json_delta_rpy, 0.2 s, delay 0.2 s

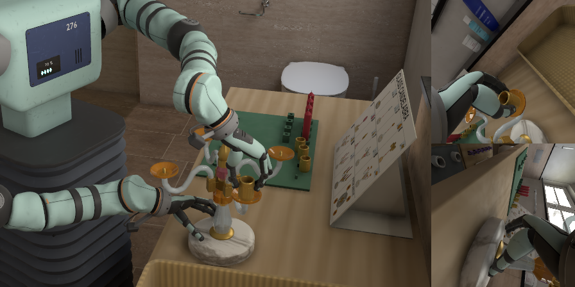R 468 34 36, 80 14 -59, -11 99 8, 79, tips 2 -5 103, 13 88 104, 3 85 105. L 607 -44 246, -2 1 -100, -83 -55 1, 26, tips 13 -19 104, 20 -58 106, 5 -58 106. Base. Camera 1036 -834 818, -47 74 -48, 84 55 2

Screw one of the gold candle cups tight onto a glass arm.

{"right": {"grip": 0.97}, "left": {"position": {"x": 0.7, "y": 0.0, "z": -0.6}, "rotation": {"roll": 0.0, "pitch": -0.1, "yaw": -2.7}, "grip": 0.11, "thumb": {"thumb_x": 1.8, "thumb_y": -12.3, "thumb_z": -3.3}, "index": {"index_x": -0.7, "index_y": 5.8, "index_z": -2.1}, "middle": {"middle_x": -0.4, "middle_y": 5.7, "middle_z": -2.6}}}
